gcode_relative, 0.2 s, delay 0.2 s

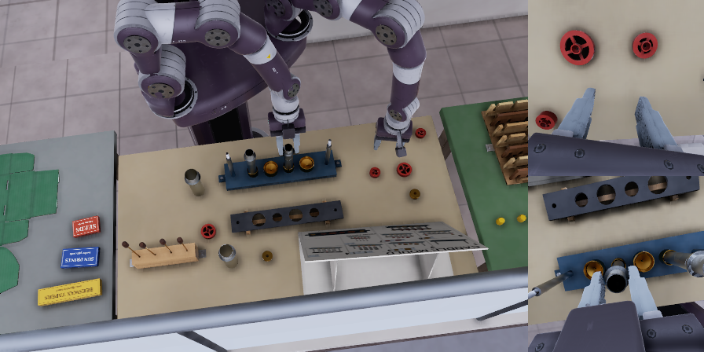R 286 10 951, 27 -16 -95, -50 -87 1, 34. L 426 278 855, 0 0 -100, -70 -71 0, 54. Base. Camera 778 -363 2162, -35 20 -91, 60 80 -5

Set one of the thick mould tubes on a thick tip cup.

T1 G91 G1 X-0.1 Y0.7 Z7.1 A0.0 B0.0 C0.0 S34.4
